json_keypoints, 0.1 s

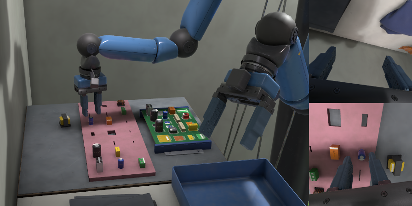R 538 -322 62, -1 0 -100, 99 -12 -1, 34. L 607 379 315, 65 20 -73, -7 98 20, 94. Base. Camera 1129 908 700, -52 -75 -41, -83 55 3
{"right": {"points": [538.9, -322.7, 181.7, 511.2, -319.3, 62.0, 564.5, -325.6, 61.5]}, "left": {"points": [529.0, 355.1, 402.7, 602.9, 434.8, 326.2, 611.2, 323.5, 303.2]}, "base": [0.0, 0.0, 0.000]}

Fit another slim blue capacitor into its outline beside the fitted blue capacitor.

{"right": {"points": [540.5, -322.5, 178.4, 513.5, -319.5, 58.5, 566.9, -325.7, 58.3]}, "left": {"points": [528.5, 355.5, 402.8, 602.5, 435.0, 326.3, 610.8, 323.6, 303.4]}}
